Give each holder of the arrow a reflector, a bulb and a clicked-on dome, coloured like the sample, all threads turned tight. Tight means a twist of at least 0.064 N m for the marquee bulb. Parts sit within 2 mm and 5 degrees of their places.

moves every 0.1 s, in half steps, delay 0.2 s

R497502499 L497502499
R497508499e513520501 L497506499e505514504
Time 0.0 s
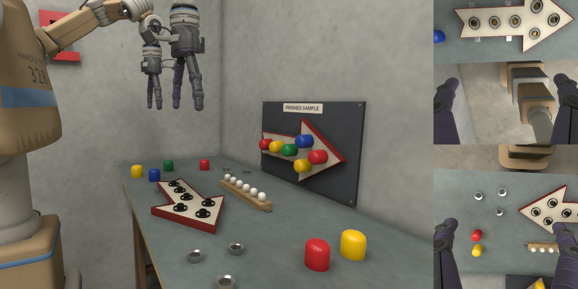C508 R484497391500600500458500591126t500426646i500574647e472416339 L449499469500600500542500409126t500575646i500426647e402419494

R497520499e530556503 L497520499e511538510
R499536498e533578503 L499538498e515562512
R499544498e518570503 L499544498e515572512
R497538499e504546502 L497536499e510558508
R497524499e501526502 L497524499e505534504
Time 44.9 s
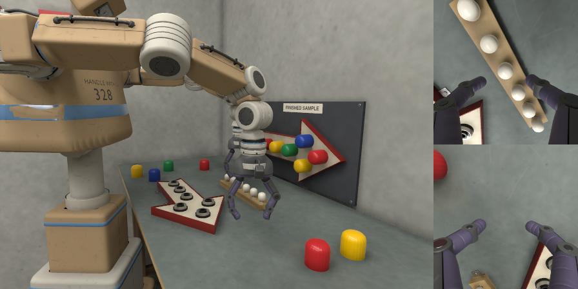C508 R521563402500600500400500501054t500465646i500535647e476472381 L522566496500600500600500498052t500534646i500466647e478472520

L497532502t500495500i500505500
L497522499t500495500i500505500
L497514499t500495500i500505500
Lt500495500i500505500
Lt500495500i500505500
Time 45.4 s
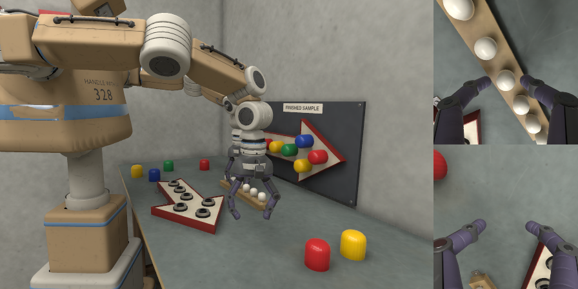C508 R521563402500600500400500501054t500465646i500535647e476472381 L522573497500600500600500498036t500526646i500474647e478478518

Lt500495500i500505500
Lt500495500i500505500
Lt500495500i500505500
Lt500495500i500506500
Lt500498499i500505498
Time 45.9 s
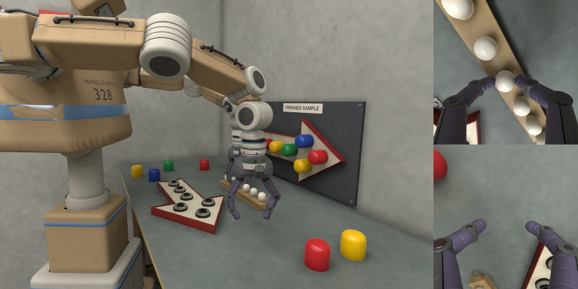C508 R521563402500600500400500501054t500465646i500535647e476472381 L522573497500600500600500498024t500520646i500479647e478478518

Lt500494497i500511495
Lt500490496i500517493
L498496501t500489496
L497488499t500489496
L497476499
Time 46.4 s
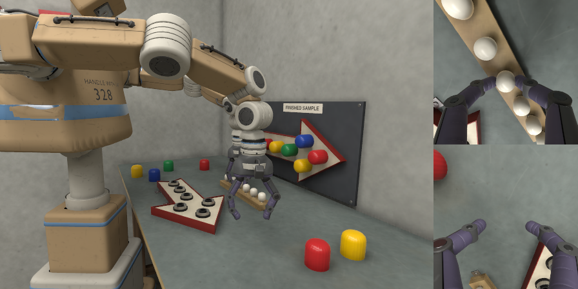C508 R521563402500600500400500501054t500465646i500535647e476472381 L522573497500600500600500498021t500519646i500482646e478478518

L496468500500494500500
L491458496500468500500
L481456488500442500500
L467458474500422500500
L453466463500414500500e498480515
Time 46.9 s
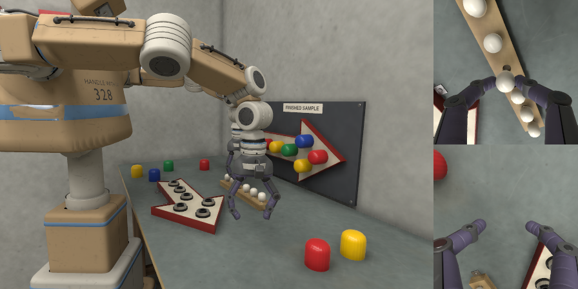C508 R521563402500600500400500501054t500465646i500535647e476472381 L520564495501600500598499519020t500519646i500482646e478472522

L445478457498410501500e499478506
L443488453499408503500e500478496
L440494450498402501500e498482489
L437500452499400503500e499490484
L441496452498398501500e501488483
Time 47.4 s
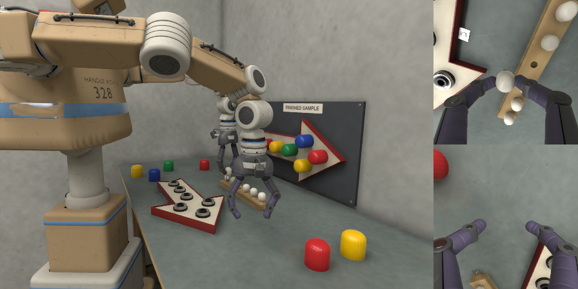C508 R521564402500600500400500501054t500465646i500535647e476472381 L507559484501600500553500585020t500519646i500482646e478467524

L439500451498396501500e500494477
L440506453501400502500e501504471
L443500453501404502500e501502471
L446500456498408501500e498496471
L452500461498410501500e498498475
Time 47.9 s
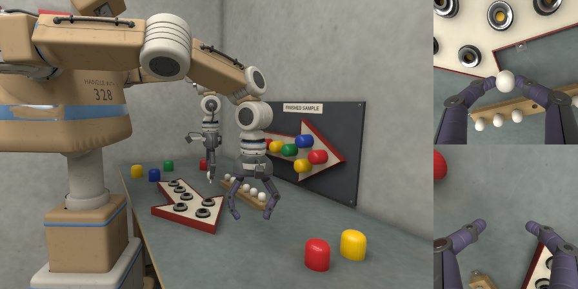C508 R521563402500600500400500501054t500465646i500535647e476472381 L493558473500600500475500597020t500519646i500482646e478466519

L463500471500416500500e501506478
L470502479500426500500e498508482
L485500488500454500500e502500492
hold
hold
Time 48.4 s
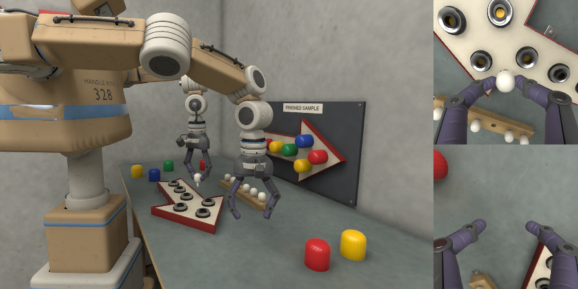C508 R521563402500600500400500501054t500465646i500535647e476472381 L484558465500600500417500556020t500518646i500482646e477466512

hold
hold
hold
B500500502
B500498510
B500497523
